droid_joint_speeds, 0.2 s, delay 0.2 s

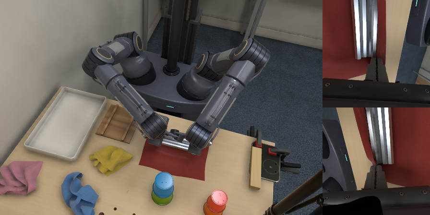R joints -12 68 42 67 -30 94 -31, 405 84 44, -51 0 -86, 86 0 -51, 2. L joints 8 36 12 93 -23 86 -73, 391 231 43, -50 0 -86, -86 0 50, 2. Torso joints 326. Base. Camera 1049 234 988, -63 -16 -76, -31 95 6

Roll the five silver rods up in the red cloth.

[0.01, 0.18, 0.01, -0.30, 0.14, 0.26, -0.11, 0.97, 0.00, 0.22, -0.03, -0.29, 0.06, 0.32, -0.05, 0.97, 0.000, 0.000, 0.000, 0.00]
